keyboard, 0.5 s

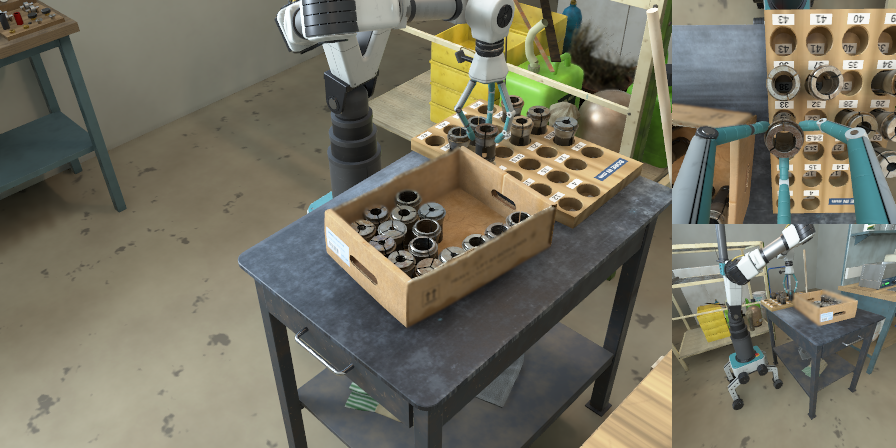R 281 874 1400, 2 100 -1, 98 -1 19, 50, tips 0 -31 199, 27 16 199, -28 17 199. Base. Camera 1771, -5 62 78, 100 8 0

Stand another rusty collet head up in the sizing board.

> f31 w1 x15
